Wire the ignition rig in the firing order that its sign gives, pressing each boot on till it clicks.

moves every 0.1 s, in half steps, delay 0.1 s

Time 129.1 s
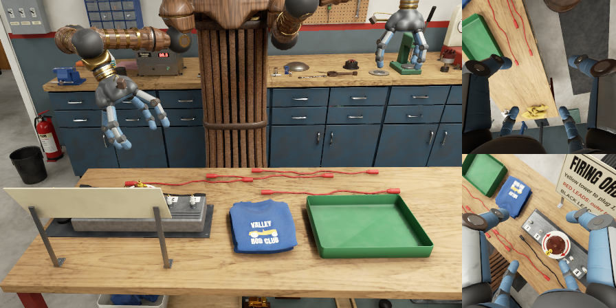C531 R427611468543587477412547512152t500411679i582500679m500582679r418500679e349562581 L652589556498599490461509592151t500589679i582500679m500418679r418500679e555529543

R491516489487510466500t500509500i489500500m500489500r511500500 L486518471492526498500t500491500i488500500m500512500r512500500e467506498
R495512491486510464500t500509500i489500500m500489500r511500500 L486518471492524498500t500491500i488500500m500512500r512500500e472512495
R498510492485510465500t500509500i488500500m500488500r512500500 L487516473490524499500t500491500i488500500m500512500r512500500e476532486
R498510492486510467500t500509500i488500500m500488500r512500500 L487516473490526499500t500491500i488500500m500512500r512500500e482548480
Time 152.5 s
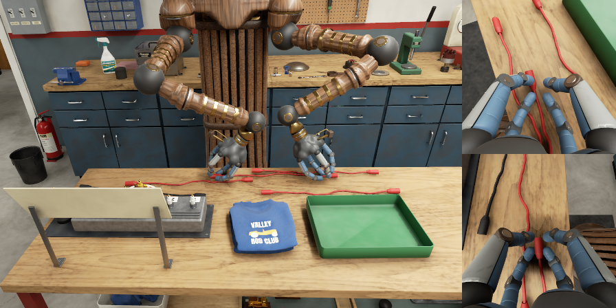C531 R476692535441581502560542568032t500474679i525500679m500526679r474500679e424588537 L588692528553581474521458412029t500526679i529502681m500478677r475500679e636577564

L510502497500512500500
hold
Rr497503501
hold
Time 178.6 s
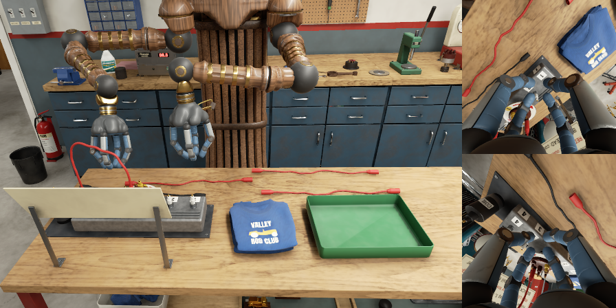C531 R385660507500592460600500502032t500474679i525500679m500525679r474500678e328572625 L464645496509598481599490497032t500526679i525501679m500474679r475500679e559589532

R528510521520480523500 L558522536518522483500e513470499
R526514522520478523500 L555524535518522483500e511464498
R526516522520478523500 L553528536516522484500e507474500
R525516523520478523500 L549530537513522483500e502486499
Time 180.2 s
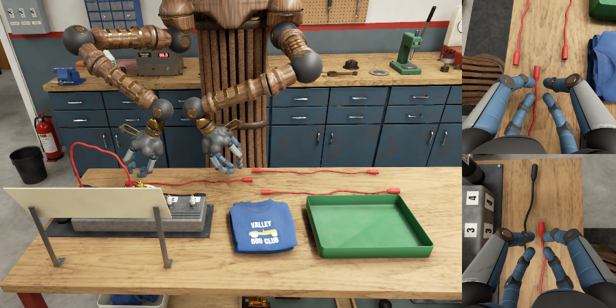C531 R400679524452587499564536568032t500474679i525500679m500525679r474500678e356560572 L497678525550587501565464433032t500526679i525501679m500474679r474500679e561580532

R504508507504496507500 L502514511503504498500
R503504505504498502500 L502508508
hold
R502500503 L502500503
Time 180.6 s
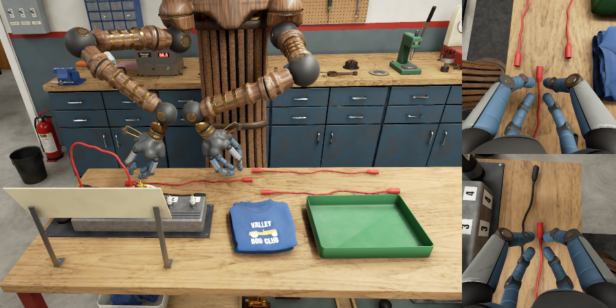C531 R400680525448586500560536571032t500474679i525500679m500525679r474500678e359561569 L497680526551586501562464431032t500526679i525501679m500474679r474500679e559582532

hold
R502502503498500501500 L504502502499500498500
R498508504499500503500 L508506502498502497500
R491516505499500505500 L518512503500504496500
R484524504499500510500 L530520504500504493500e496510500
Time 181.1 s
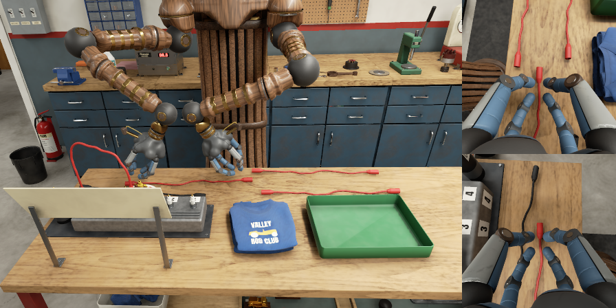C531 R399681525448585500560537571032t500474679i525500679m500525679r474500678e359561569 L498681526552585500561463430032t500526679i525501679m500474679r474500679e559582532

R482530505500498512500 L537528504499506491500
R484530504501498509500 L533530504499506491500
R488530502499500505500e519528477 L526532506500504493500
R493528504e519526480 L518532503
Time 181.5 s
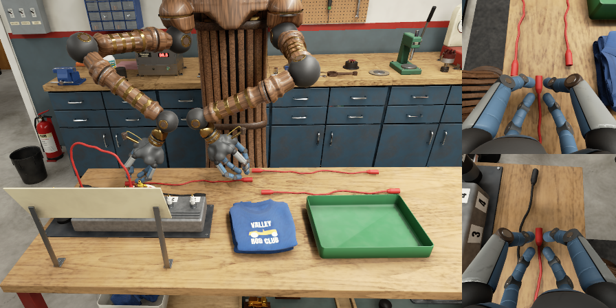C531 R395687526442582499557541572032t500474679i525500679m500525679r474500678e361566566 L505686526557582498556459428032t500526679i525501679m500474679r474500679e560584532

R496524505e514528485 L511528503
R499514503e508530491 L505518504
Re510520490
R502500503
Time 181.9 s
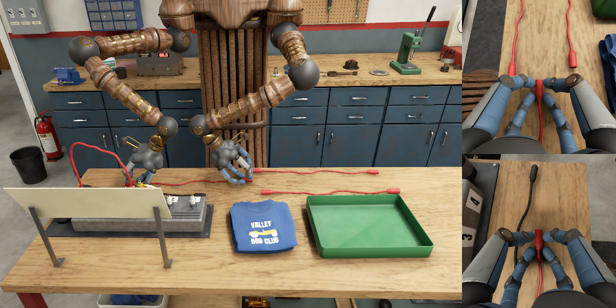C531 R394691526441581499557542571032t500474679i525500679m500525679r474500678e361568565 L507691526559581498555458428032t500526679i525501679m500474679r474500679e560587532

hold
Lm500510500r510500500
Lm500516495r515500495
Lm500517493r517500493
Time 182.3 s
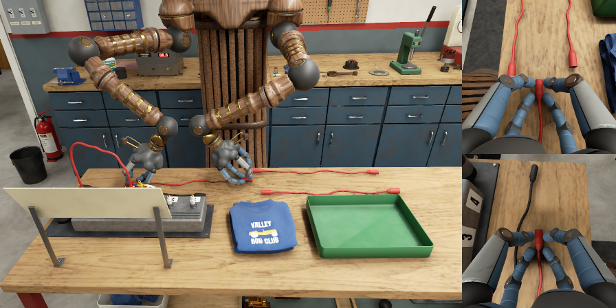C531 R394691526442581499557542571032t500474679i525500679m500525679r474500678e361568566 L507691527559581498555458428030t500526679i525501679m500476679r476500679e560587532

Lm498521488r520498488
Lm493520487r520494487
Lm489519487r520489487
Lr519486486
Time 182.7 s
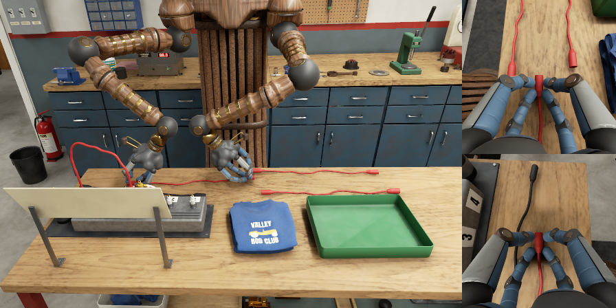C531 R394691526442581499557542571032t500474679i525500679m500525679r474500678e361568566 L507691527559581498555458428019t500526678i525501679m507487675r487507675e560587532

Lm488517489
hold
hold
Rm500489499r510500500
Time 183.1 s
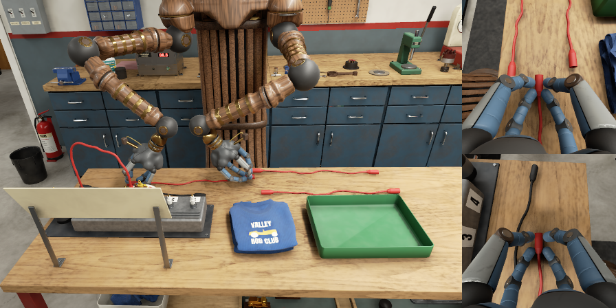C531 R394691526442581499557542571032t500474679i525500679m500525679r474500678e361568566 L507691527559581498555458428018t500525678i525501679m507488675r487506674e560587532

Rm500484495r514500496
Rm500483493r516500494
Rm498480488r519502490
Rm495484490r516504491
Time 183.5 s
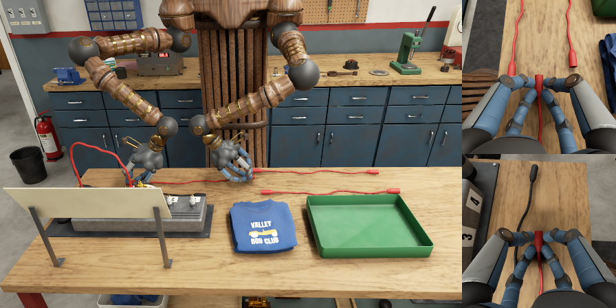C531 R394691526442581499557542571023t500474679i525500679m503517678r481497678e361568566 L507691527559581498555458428018t500525678i525501679m507488675r487506674e560587532

Rm493487493r513506493
Rm491490495r511508494
L504502502
hold
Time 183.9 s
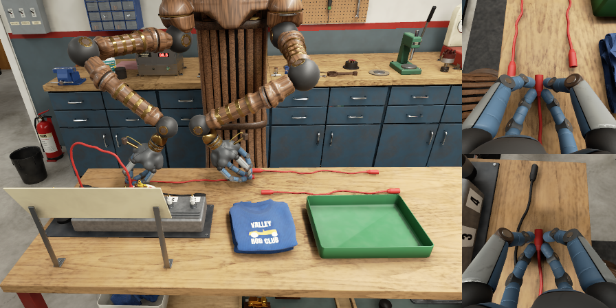C531 R394691526442581499557542571020t500474679i525500679m506513676r484494677e361568566 L507691527559581498555458428018t500525678i525501679m507488675r487506674e560587532

hold
hold
Rm493482489r518506490
hold
Rm492483490r518507490
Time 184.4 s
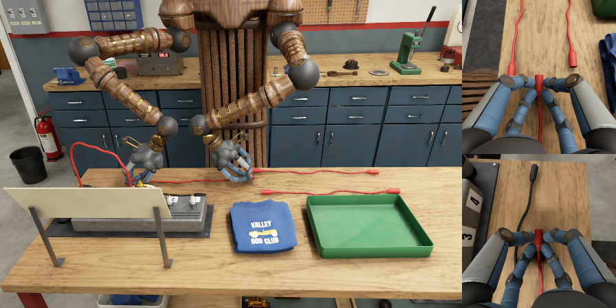C531 R394691526442581499557542571019t500474679i525500679m505513676r484494677e361568566 L507691526559581498555458428018t500525678i525501679m507487675r487506674e560587532

Rm491486491r516509491
Rm490486492
hold
hold
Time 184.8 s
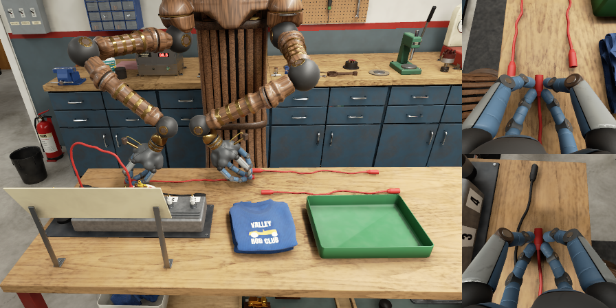C531 R394691526442581499557542571018t500474679i525500679m507511675r485493677e361568566 L507691526559581498555458428018t500525678i525501679m507487675r487506674e560587532

hold
hold
R499480503 L501482502498500501500
R497458502496502498500 L500462500498498504500
R495442503491508492500 L500450496493492511500
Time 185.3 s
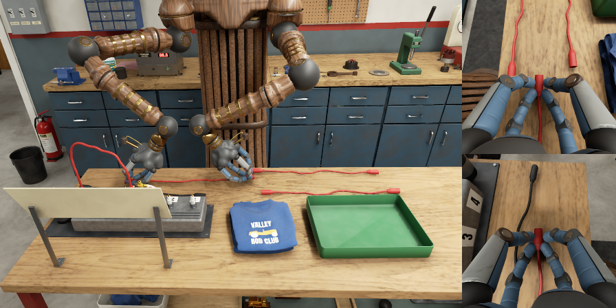C531 R394690526442581499557542571018t500474679i525500679m507511675r485493677e361567566 L507690526558581498555458428018t500525678i525501679m507487675r487506674e560586532

R491436505487514485500 L498450492487488517500
R489430504483518478500 L492450482485486522500e540472502
R486430503480520477500e453464564 L484452477484484525500
R486432503480522477500e458466563 L482454476483482526500
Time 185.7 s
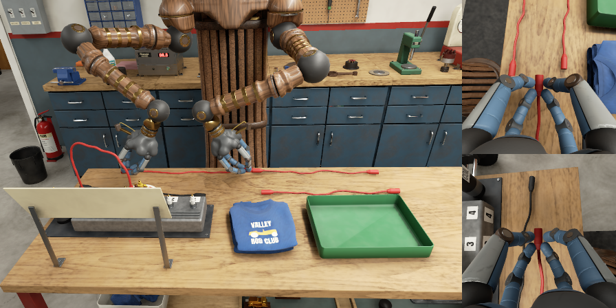C531 R392677526450587496567541562017t500474679i525500679m507511675r485493677e352558578 L505679523549587495565460436018t500525678i525501679m507488675r487506674e568579532

R492434502479522475500 L481458479483484526500
R495438503479520475500 L480462477483484526500
R495440503482520476500 L475464477483484526500
R495446503482520476500 L473468476481484527500
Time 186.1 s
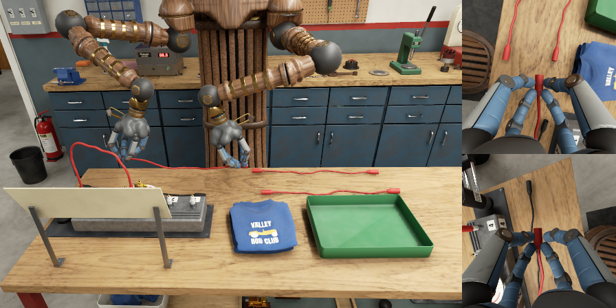C531 R390662526465593488582536543017t500474679i525500679m507510675r485493677e342549596 L500670518532594489580467449018t500525678i525501679m507488675r487506674e578573534

R497450502480520477500 L471472477482484529500
R500452500479520475500e476510551 L468476477484484528500
R502456499479520475500 L467478475483484526500
R502460499480520477500 L463480475483484526500
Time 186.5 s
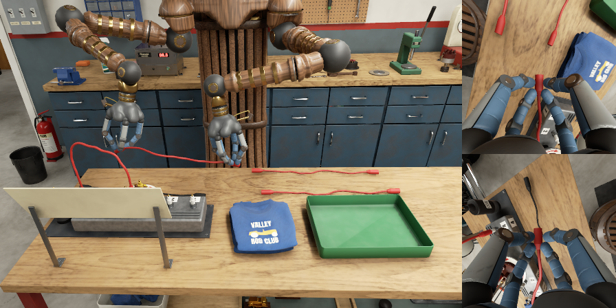C531 R390651525480595478593526525017t500474679i525500679m507510675r485493677e335547614 L492664512514597479591479464018t500525678i525501679m507488675r487506674e585573535

R503464498480520477500 L461482476483484526500
R506466499479520475500 L459484477481484527500e504524500
R508470498479518475500 L458486478481484527500e502524499
R511474496480518477500 L457488481481484527500
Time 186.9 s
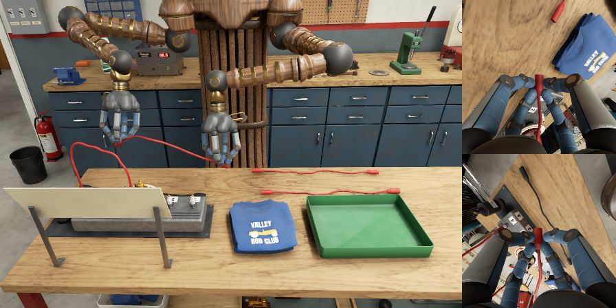C531 R391643524492594466599511507017t500474679i525500679m507510675r485493677e330551629 L483659505498595468597494477018t500525678i525501679m507488675r487506674e587575536

R512478493480520477500 L455488482481484527500
R514480492479520475500 L453490483483486526500
R514484492479520475500e490558506 L453492486483486526500
R516488491480520477500e492560498 L452492488481484527500
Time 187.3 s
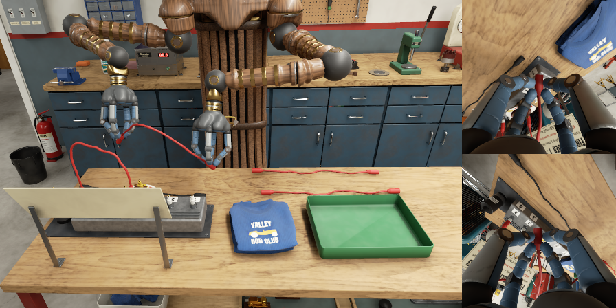C531 R393637522502588452599493491017t500474679i525500679m507510675r485493677e327560640 L472656500485588455599511489018t500525678i525501679m507488675r487506674e587581536

R519492489480520477500e493570492 L452494488481484527500
R522498485479518475500 L454496487481484527500
R521500481480518477500 L453494486481484527500
R524504473480520477500 L452498481481484527500e466552501
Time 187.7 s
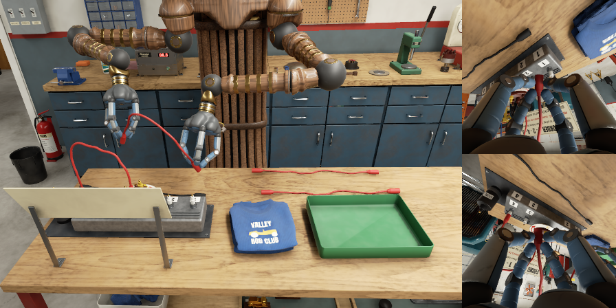C531 R397635518509578439594473479017t500474679i525500679m507510675r485493677e325574646 L461654496475577442595530498018t500525678i525501679m507488675r487506674e583590535

R526508462479520475500 L450500473481484527500
R527514447479520475500 L451500463483484526500
R528518436478520478500 L453502453483484526500
R525520428483516482500 L460504447484488521500e464544505
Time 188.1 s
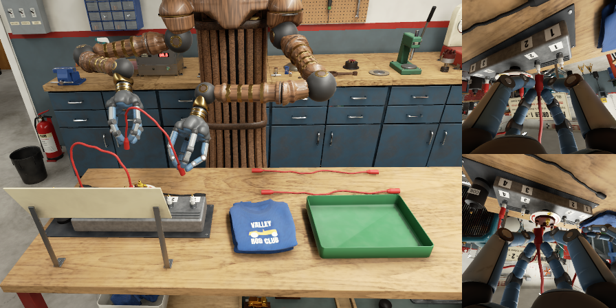C531 R402636508512566426584453471017t500474679i525500679m507510675r485493677e327596644 L449653490469563429587549505018t500525678i525501679m507488675r487506674e575600536

R519518429488512486500 L472506442487490517500e468534505
R512512440492508493500 L484504447e479520503
R506508455495504499500 L494506457496498505500e487510501
R504504470 L501502469
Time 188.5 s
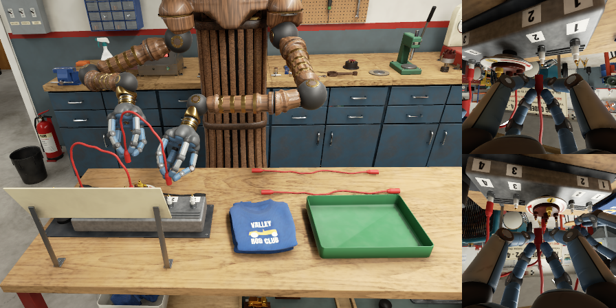C531 R405640493511558419575442468017t500474679i525500679m507510675r485493677e332613633 L441654477467553422580560507018t500525678i525501679m507488675r487506674e569607536

R501502481 L502502483
R500500493 L503502494
R502500499
L501500502
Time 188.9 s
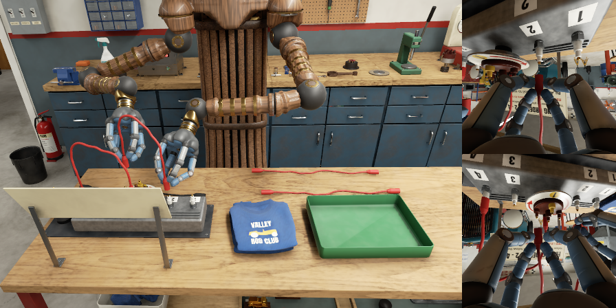C531 R405640487510557419575442469017t500474679i525500679m507510675r485493677e333614629 L441654472467552421579560507018t500525678i525501679m507488675r487506674e569607536

hold
hold
L502516503503498501500
L502532503506496503500
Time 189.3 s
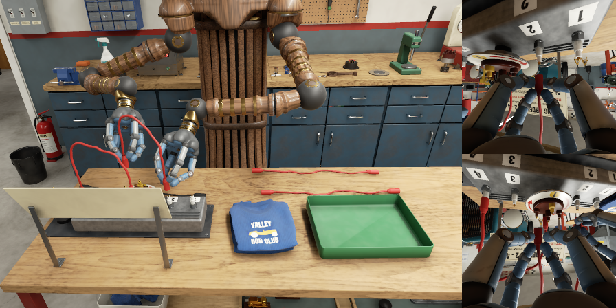C531 R405640487510557418575442469017t500474679i525500679m507510675r485493677e333614629 L441654472467552421579561507018t500525678i525501679m507488675r487506674e569607536

L502532503
L504524502
L505520504e492508502
L503518505
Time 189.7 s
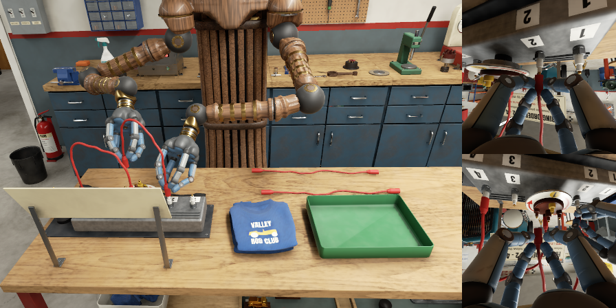C531 R405640487510557418575442469017t500474679i525500679m507510675r485493677e333614629 L441661472468554422578561510018t500525678i525501679m507488675r487506674e568611538

hold
hold
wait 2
L503510505
L503518505
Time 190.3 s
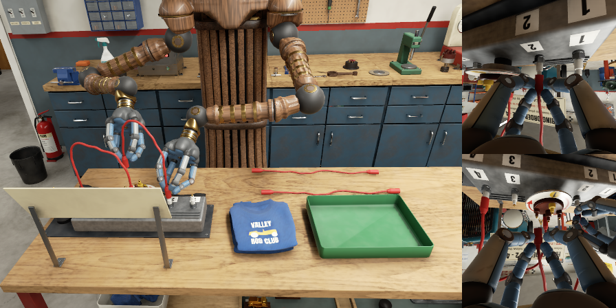C531 R405640487510557418575442469017t500474679i525500679m507510675r485493677e333614629 L441663472468554422578561510018t500525678i525501679m507488675r487506674e568612538

L504522507
L502526508
L502530508
L503532505
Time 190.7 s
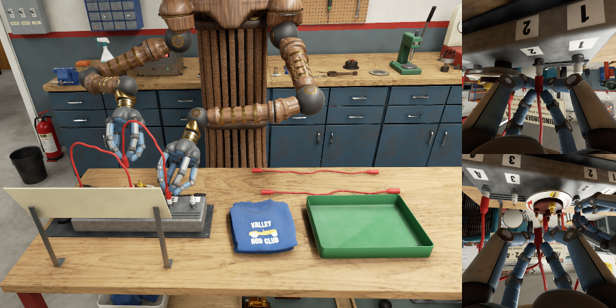C531 R405640487510557418575442469017t500474679i525500679m507510675r485493677e333614629 L442665473467553422578562509021t500525678i525501679m506485676r485504675e568614539

hold
L501522502
L499508498
L498494497e487486494
